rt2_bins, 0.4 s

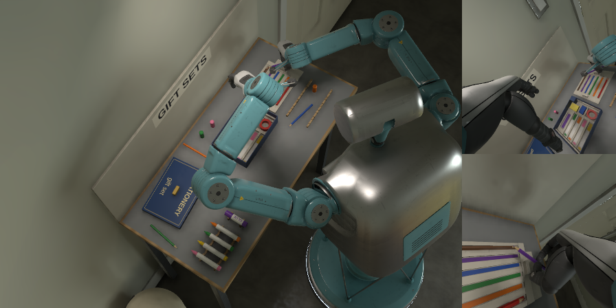R 632 -77 45, 0 0 -100, 91 -41 0, 0, tips 18 36 106, 19 53 108, 7 44 65. L 471 188 325, 0 0 -100, -100 0 0, 96, tips 15 12 123, 21 -106 124, 4 -106 125. Base. Camera -231 645 1799, 36 -19 -91, -59 -80 -7

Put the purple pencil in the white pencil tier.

0 130 147 127 128 128 174 254 128 128 128 128 128 128 128 128 128 128 128 128 128 128 128 0 128 128 128 128 128 128 128 128 128 128 128 128
